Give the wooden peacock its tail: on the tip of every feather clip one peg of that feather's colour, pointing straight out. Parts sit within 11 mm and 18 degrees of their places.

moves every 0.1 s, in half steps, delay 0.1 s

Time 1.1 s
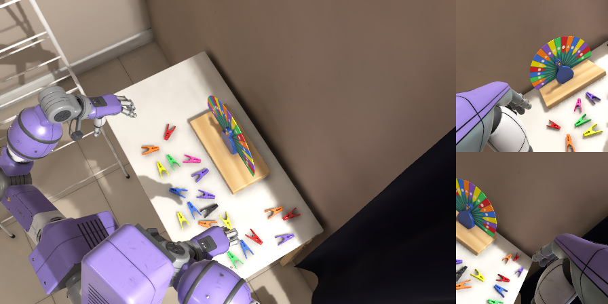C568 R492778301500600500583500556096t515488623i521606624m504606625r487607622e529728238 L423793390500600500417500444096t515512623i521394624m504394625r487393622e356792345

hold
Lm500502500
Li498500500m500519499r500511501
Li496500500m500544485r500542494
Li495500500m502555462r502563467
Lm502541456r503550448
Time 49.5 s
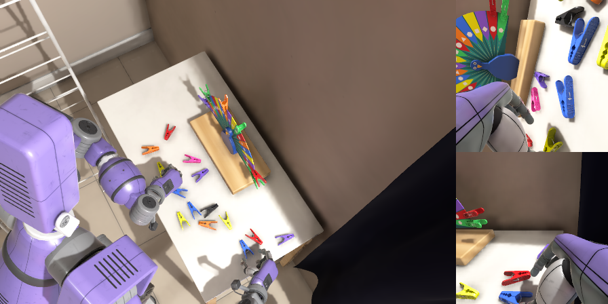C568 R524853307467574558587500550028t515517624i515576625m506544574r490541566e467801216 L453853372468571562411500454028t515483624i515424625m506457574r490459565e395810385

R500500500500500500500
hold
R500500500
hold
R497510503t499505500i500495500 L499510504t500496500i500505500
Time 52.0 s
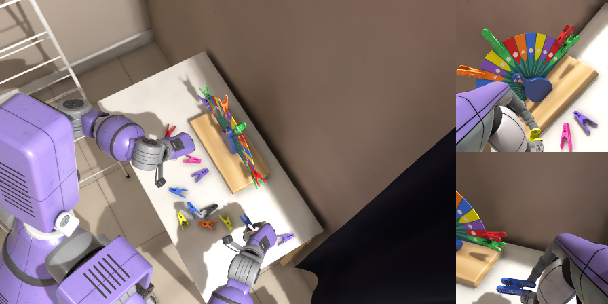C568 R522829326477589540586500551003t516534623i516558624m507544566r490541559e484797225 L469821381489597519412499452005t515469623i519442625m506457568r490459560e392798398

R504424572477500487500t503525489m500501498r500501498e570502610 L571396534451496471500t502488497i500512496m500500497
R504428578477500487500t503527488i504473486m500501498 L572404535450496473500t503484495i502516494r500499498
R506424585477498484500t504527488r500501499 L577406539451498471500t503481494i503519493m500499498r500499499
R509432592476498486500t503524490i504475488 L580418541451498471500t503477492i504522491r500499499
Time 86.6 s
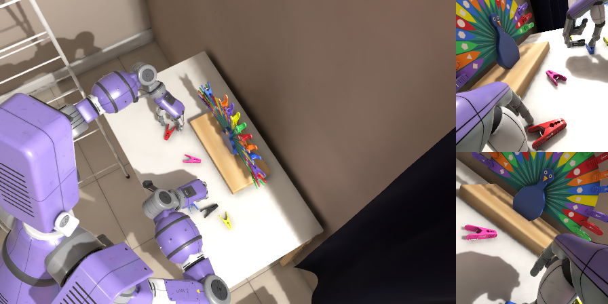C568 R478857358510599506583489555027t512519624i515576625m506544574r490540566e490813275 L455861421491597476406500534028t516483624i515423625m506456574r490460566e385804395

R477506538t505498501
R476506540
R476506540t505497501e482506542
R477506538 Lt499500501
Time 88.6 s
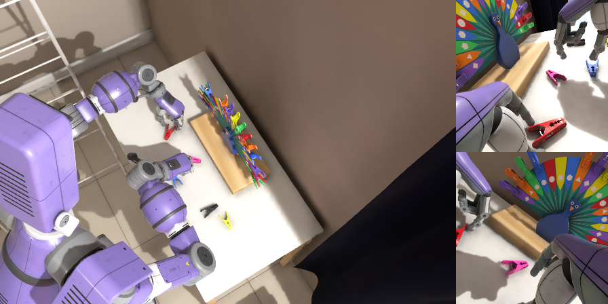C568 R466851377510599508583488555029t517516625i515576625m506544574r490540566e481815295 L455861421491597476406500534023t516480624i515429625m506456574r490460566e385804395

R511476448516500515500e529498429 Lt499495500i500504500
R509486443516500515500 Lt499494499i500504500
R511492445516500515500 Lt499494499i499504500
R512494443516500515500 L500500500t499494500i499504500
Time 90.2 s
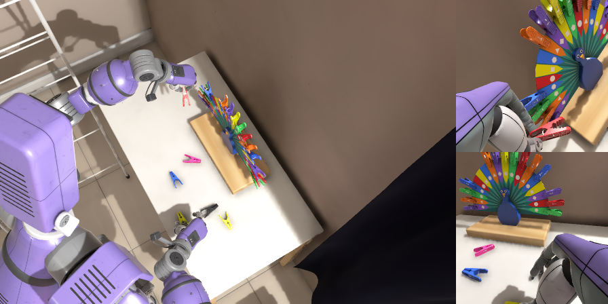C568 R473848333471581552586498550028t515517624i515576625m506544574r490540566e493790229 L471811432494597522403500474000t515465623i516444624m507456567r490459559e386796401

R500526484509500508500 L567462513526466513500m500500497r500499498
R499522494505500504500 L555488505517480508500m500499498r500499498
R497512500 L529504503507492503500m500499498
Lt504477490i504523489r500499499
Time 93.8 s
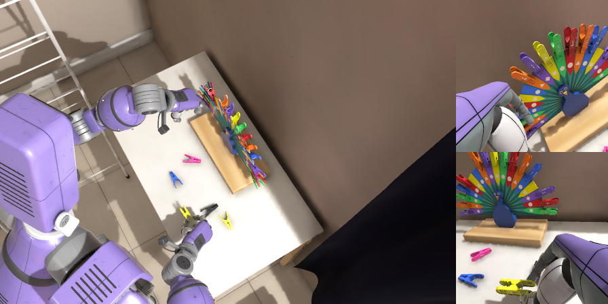C568 R477846334469579554587500549006t516532624i516561625m507544569r490540561e494787228 L473807401497600506413500450028t515483624i515424625m507456574r490460566e395803392

R575422524482498491500t502517495i502483494m500500497 L523556395474500487500e488538464
R578428527482500491500t502513496i502486495m500500497r500501497 L529560400474502487500e487534469
R580434528482500491500m500500497 L534562407476502486500e487530472
R583434531482500491500m500500497r500501498 L539568410477502487500e488522477
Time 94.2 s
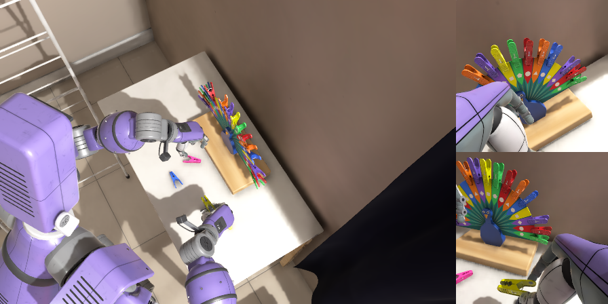C568 R494830339476587542587500550007t516531624i515562625m507544565r490541558e501778232 L479819378507599487413500451028t515483624i515424625m507456574r490460566e393812384

R582436535482500491500i502486495m500501498r500501499 L542570416477500487500e491522473
R582440538483500489500 L544576420477500487500e494530457
R584444542483500489500 L549580424477500487500
R583452546483500489500r500501499 L548580431479502488500
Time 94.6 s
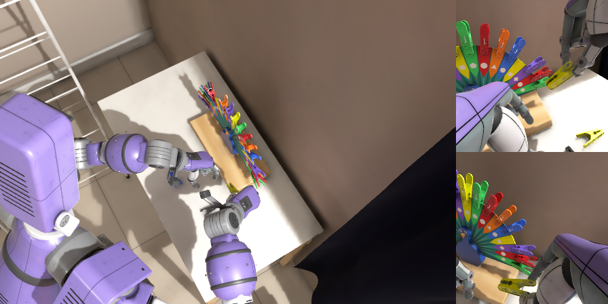C568 R513816346483594530586500550008t516531624i515562625m507545563r490542556e507776242 L489834359516594471413500451028t515483624i515424625m507456574r490460566e391818377

R580464554485498490500e523502583 L547584438479502488500
R566478553486500492500t501516495i503484495 L540576450483500489500
R546492545492500494500t501520493i503481493 L529560467489500491500
R525500530495500496500t502523492i504478492 L515536484494500495500
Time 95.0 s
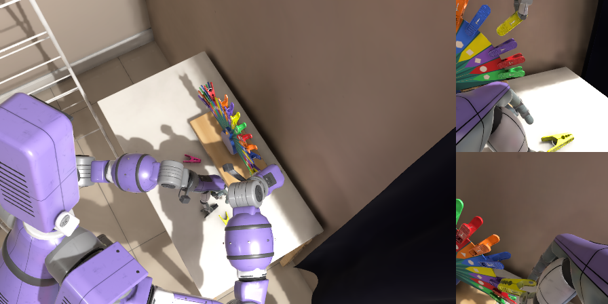C568 R529810357488597520586500551008t516531624i516562625m507545563r490543556e512777258 L498851346522588458412499452028t515483624i515424625m507456574r490460566e392823365

Rt501521493i503480492m500500499 L505516494
Rt501513496i502487495r500501500
hold
Ri502487496
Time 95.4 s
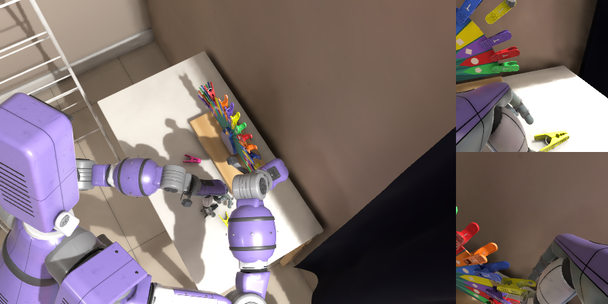C568 R531810359489598518586500551007t516532624i515562625m507545562r490543555e512778263 L499854345524587456412499452028t515483624i515424625m507456574r490460566e392824362

hold
hold
hold
R495506509502500501500
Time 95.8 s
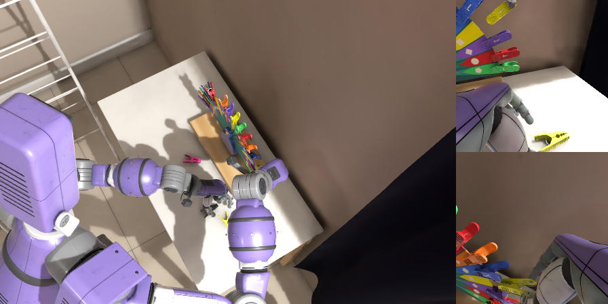C568 R531810359489598519586500551008t516531624i515563626m507545562r490544556e512778263 L499854345524587456412500452028t515483624i515424625m507456574r490460566e392824362

R492510517
R492508514502500501500
R494504508
R497502503
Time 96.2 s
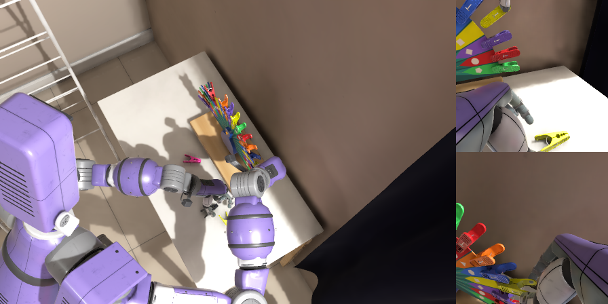C568 R529811362488597520586500551008t516531624i515563626m507545562r490544556e512779265 L499854345524587456412500452028t515483624i515424625m507456574r490460566e392824363

hold
hold
R497504507498500499500 L504516495
R492510517497500497500 L506532492
R488512521497500497500 L508538491
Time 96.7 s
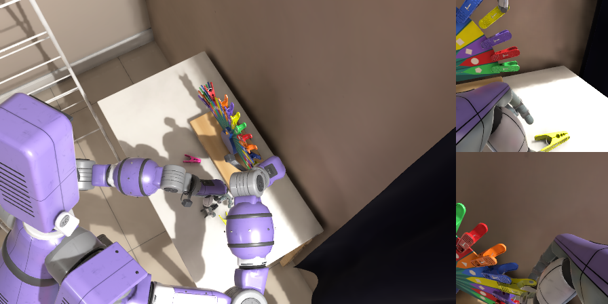C568 R529812362489597519586500551008t516531624i515563626m507545562r490544556e512779266 L500855344524587456412500452028t515483624i515424625m507456574r490460566e392824362

R489512520 L506532492
R493508512 L503520493
hold
hold
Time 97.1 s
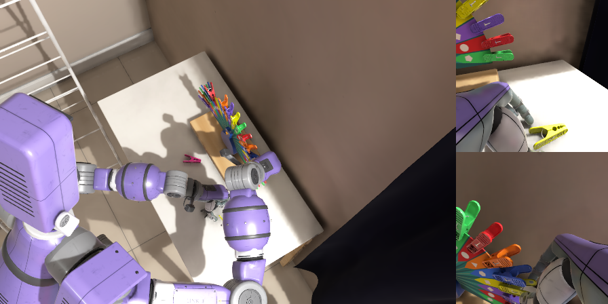C568 R527814366490598518586500551008t516531624i515563626m507545562r490544556e511781270 L501861343524587456412500452028t516483624i515424625m507456574r490460566e393825360

Rt500510497i502488496 L498502499500500500500t499498500i500502500
R501498498t500503499i501496499 Lt499496500i500504500
Rt500499500i500501500
Lt500496500i500504500
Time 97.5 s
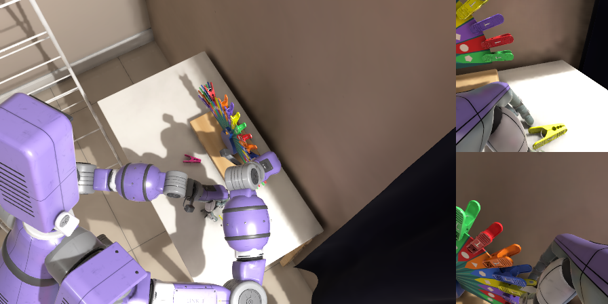C568 R527814366490598518586500551010t516529624i515564625m507545562r490544556e511781270 L501861343524587456412500452026t515482624i515426625m507456574r490460566e393825360

Rt500499500i499502500 Lt499496500i500504500
Rt500499500i500502500
R505496494t500495500i500505500m500499502r500499502 Lt499496500i500504500
R507492488t499489500i500510500m500499506r500498505 Lt499496500i500504500
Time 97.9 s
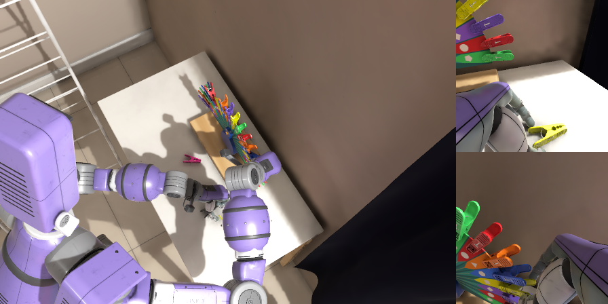C568 R527814366490598518586500551013t516528624i515567626m507545562r490544556e511781270 L501861343524587456412500452021t516479624i515430625m507456574r490460566e393825360

R507488475t499491500m500500507r500497506 Lt499496500i500504500
R506486464m500500506r500498507 L500498500t499496500i500504500
R501492454t500498500m499500506r500499505 L500482500t499495500i500504500
R496498448r500500504 L499462504t499495500i500504500
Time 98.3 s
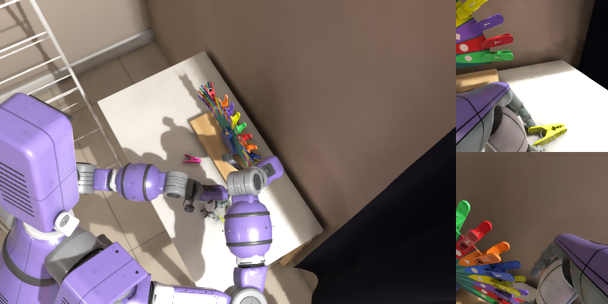C568 R528812361490598518586500551027t515518624i515576626m507544569r490541562e512779265 L501861343524587456412500452016t516476624i515434625m507456574r490460566e393825360

R494506447502500501500m500500503r500500502 L493438525t500498500i500502500e499490530
R497514446 L485418547t501489497i502511497m500500499r500500499e495484547
R499520448 L479410571t503477492i504523491m500500497r500500497e491478562
R500524449502500501500 L474412587500500500500t504468487i506531485e487462587
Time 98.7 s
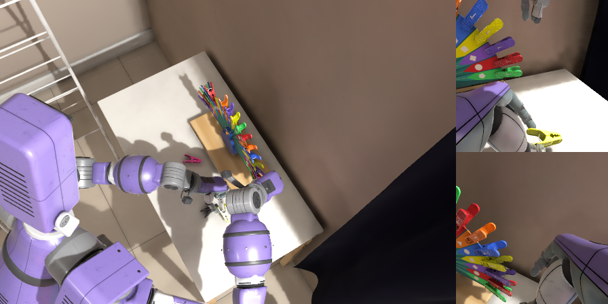C568 R527813350490598519586499551028t515518624i515577626m506544573r490540566e510777253 L499848348524587456412500452011t515473624i515436625m507456574r490460565e393823365

R500528452 L472416596507500503500i505529486m500500497r500500497e490450592
R501528454 L472420596514500508500t503473488m500500497r500500497e499448578
R502530453500500503500 L473422594518500512500m500500497e506446566
R502534453 L474420600524500514500t502477491i504521491m500500497r500500497
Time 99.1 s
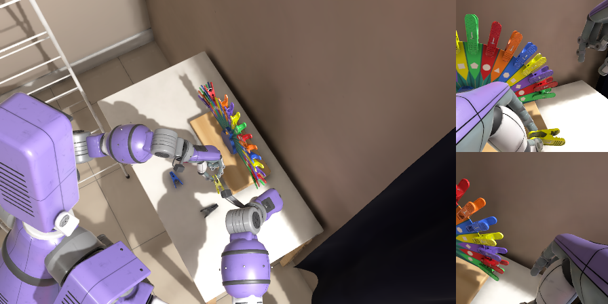C568 R527818339489597520586499551028t515517624i515577626m507544574r490540566e507773241 L493830367522589461413500452001t516466623i516444623m507456570r490460562e391814383

R502534456502500501500 L475426598526500516500t503474489i504524489m500500497
R504534454 L477426602530498517500t503477490i504521490m500500497r500499497
R502534456502500501500 L478428601532498518500t503484494i503515494m500500497
R502536456 L481428600533498519500t503491498i500508497m500500497r500499498
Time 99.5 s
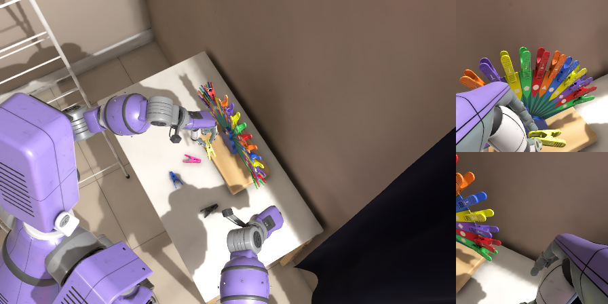C568 R528825329488597521586500551028t515517624i515577626m507544574r490540566e504767232 L487814390512597480413500451000t514465623i517444624m507456566r490460558e393800395

R502536456502500501500 L485432601537498522500r500499498
R504536457 L490436605540498524500t503489497i500511496m500499498r500499499
R503536458502500501500 L501444604544498525500t503482494i503516494r500498499
R503534461 L515454597544498525500t503478492i503519492
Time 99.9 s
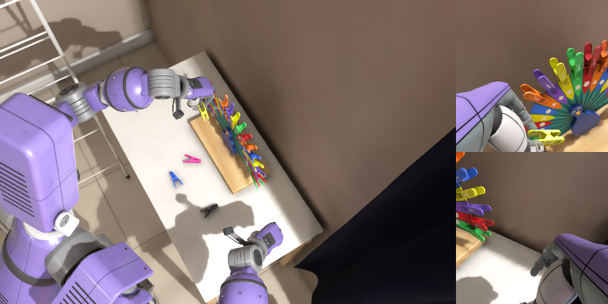C568 R528833319487597522586500551028t515517624i515577626m507544574r490540566e501762226 L483799413496600506414500450006t515469624i516440625m507456563r490458556e397785403

R502526468502500501500 L527478568533500519500t503476490i504522490
R502518478 L536500539521500512500t503475489i505524488
R500510490 L524508514512500504500t504474488i505526487m500500501
L510504503t504475489
